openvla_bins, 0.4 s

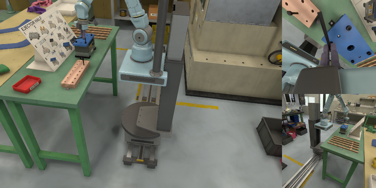R -392 -389 1421, -13 83 54, -74 -44 50, 5. Base. Camera 1597, 4 -77 -63

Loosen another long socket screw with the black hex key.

128 131 131 128 128 128 0 128 128 128
